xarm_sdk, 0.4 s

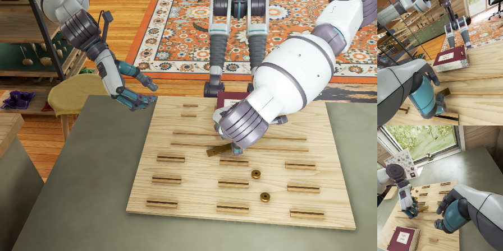R 692 -252 166, -21 77 -60, 94 -1 -35, 16, tips 21 40 154, 30 76 154, 6 76 154. L 753 -23 40, -11 3 -99, 89 44 -9, 13, tips 24 -34 133, 26 -82 135, 9 -54 93. Base. Camera 1431 -30 772, -71 -11 -70, -11 99 -5
right.set_servo_cartesian([692.0, -252.2, 165.7, -149.9, -46.0, 66.7])
right.set_gripper_position(114)
right.move_thumb(21.5, 39.7, 153.7)
right.move_index(29.6, 76.1, 154.3)
right.move_middle(6.1, 75.8, 154.0)
left.set_servo_cartesian([752.8, -23.1, 39.7, -174.9, -4.5, 116.1])
left.set_gripper_position(95)
left.move_thumb(24.0, -34.3, 133.3)
left.move_index(25.7, -81.8, 135.2)
left.move_middle(8.9, -54.2, 92.8)
base.move(0.0, 0.0, 0.0)

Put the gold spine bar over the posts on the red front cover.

right.set_servo_cartesian([692.1, -252.0, 165.5, -149.8, -46.0, 66.6])
right.set_gripper_position(116)
right.move_thumb(21.5, 39.8, 153.7)
right.move_index(29.6, 77.1, 154.9)
right.move_middle(6.1, 75.9, 154.0)
left.set_servo_cartesian([754.3, -22.2, 18.8, -174.9, -4.5, 116.6])
left.set_gripper_position(96)
left.move_thumb(24.0, -35.0, 133.3)
left.move_index(25.6, -81.8, 135.2)
left.move_middle(8.9, -54.2, 93.0)
base.move(-0.1, 0.1, 0.0)
